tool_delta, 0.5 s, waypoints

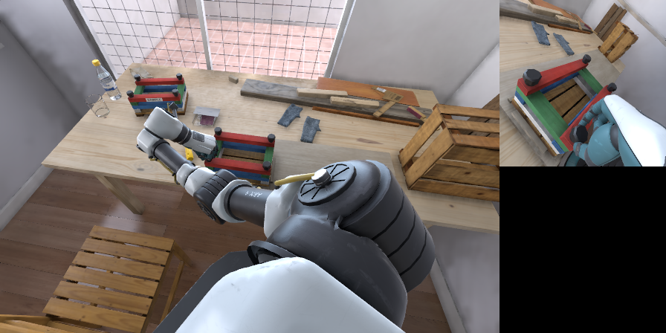R -154 636 509, 0 100 1, 99 0 13, 12, tips 11 28 124, 16 66 125, 7 45 62, -10 43 56, -22 41 51. Base. Head -51 54. Camera 793, 0 81 59, 100 0 0

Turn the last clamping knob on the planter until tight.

R500500491500500486529t503479500i499520500m500499506r500500503l500499503 B500500500
